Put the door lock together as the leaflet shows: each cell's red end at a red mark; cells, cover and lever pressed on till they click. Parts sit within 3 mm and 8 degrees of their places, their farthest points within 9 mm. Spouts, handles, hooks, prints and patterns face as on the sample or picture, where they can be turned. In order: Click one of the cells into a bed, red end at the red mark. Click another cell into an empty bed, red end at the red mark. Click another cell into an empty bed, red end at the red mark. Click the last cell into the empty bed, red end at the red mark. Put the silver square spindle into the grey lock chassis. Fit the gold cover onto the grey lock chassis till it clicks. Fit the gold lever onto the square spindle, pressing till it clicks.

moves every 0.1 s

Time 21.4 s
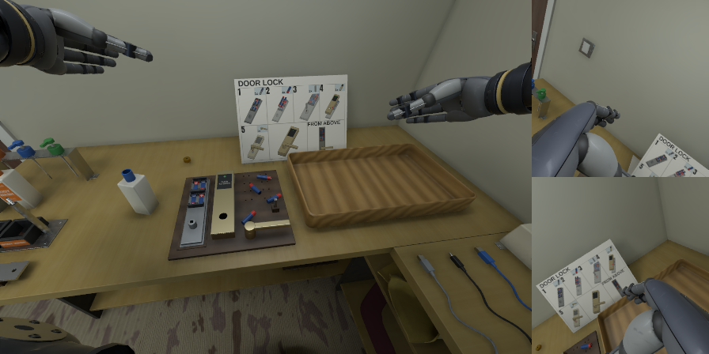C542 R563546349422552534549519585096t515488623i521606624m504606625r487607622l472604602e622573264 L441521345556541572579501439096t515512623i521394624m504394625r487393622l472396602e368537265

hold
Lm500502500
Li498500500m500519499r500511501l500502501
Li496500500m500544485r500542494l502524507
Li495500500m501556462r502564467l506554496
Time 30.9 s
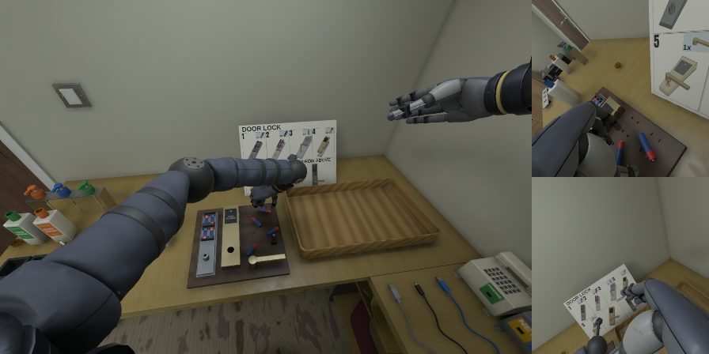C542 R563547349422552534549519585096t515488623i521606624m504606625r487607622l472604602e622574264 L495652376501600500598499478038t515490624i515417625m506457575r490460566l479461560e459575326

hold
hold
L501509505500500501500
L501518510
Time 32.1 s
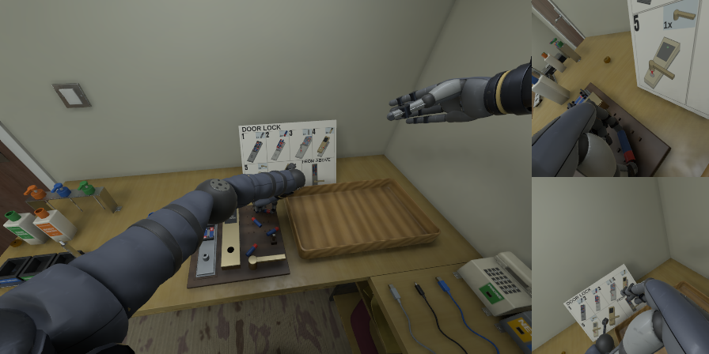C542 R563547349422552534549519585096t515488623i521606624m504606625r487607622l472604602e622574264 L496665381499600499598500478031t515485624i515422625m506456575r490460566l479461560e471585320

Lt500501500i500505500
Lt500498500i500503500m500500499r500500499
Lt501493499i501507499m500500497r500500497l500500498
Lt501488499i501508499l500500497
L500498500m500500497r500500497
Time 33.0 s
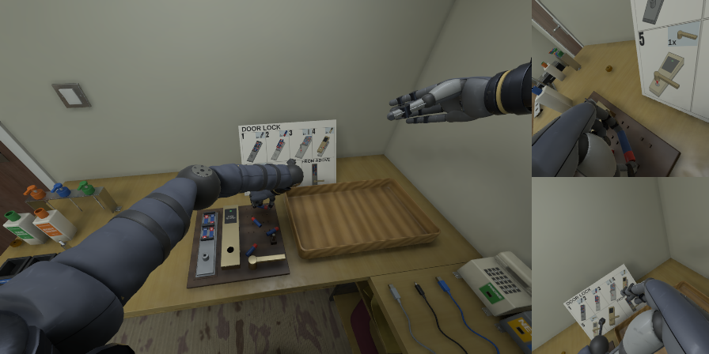C542 R563546349422552534549519585096t515488623i521606624m504606625r487607622l472604602e622573264 L492657380498600500595502469029t515484624i515424625m506456568r490460560l479460555e462579325

L465486492499523500500
L458490490499529500500m500500497r500499497l500500498
L454494488499532499500
L453497487499533499500m500500497e431478492
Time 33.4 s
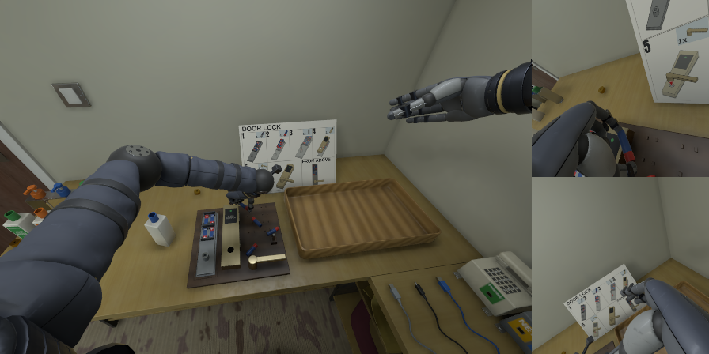C542 R563546349422552533549519585096t515488623i521606624m504606625r487607622l472604602e622573264 L474653376499600500574501432029t515484624i515424625m506456565r490459557l479460552e433569327

L453499488499534500500m500499498r499499499l500499499
L454499488499533500500
L455500488499532500500
L457501489500530500500t501489499m500499499r500499499l500499499
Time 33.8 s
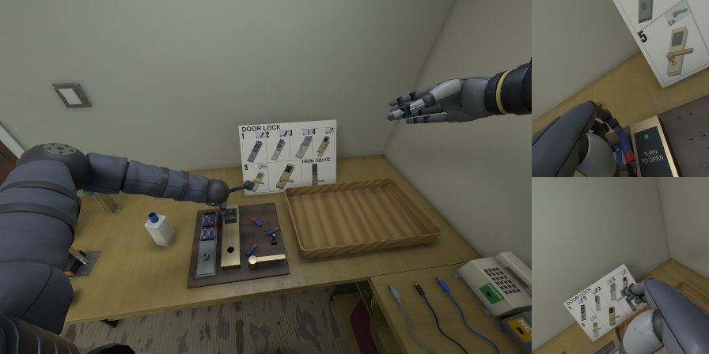C542 R563547349422552533549519585096t515488623i521606624m504606625r487607622l472604602e622574264 L454653371498600500533500406029t515484624i515424625m506455563r490459557l478459552e405562318

L466503492500524499500e454501469
L479506495500515499500
L490506498500507500500
L497503499
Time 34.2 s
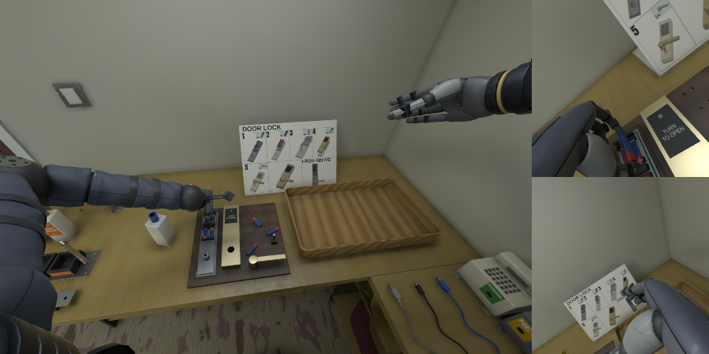C542 R563546349422552534549518585096t515488623i521606624m504606625r487607622l472604602e622573264 L446655369499600500514500401030t515484625i515424625m506455563r490458556l478458551e392562309

hold
L500500500500500500500
hold
hold
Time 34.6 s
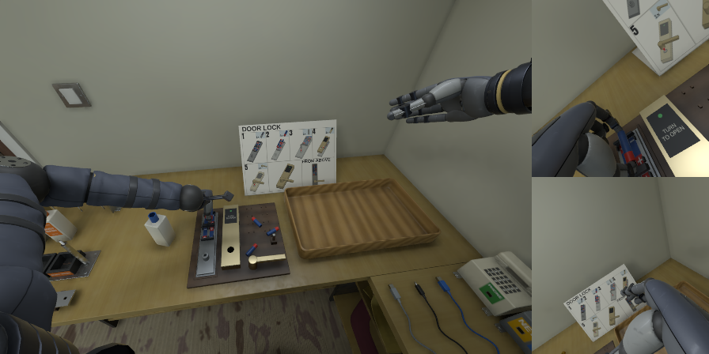C542 R563546349422552534549519585096t515488623i521606624m504606625r487607622l472604602e622573264 L446655369499600500514500401030t515484625i515424625m506455563r490458556l478458551e392563309

L501503500
L501508500499501500500
L501510499498501500500
L500509499i500510499r500499500
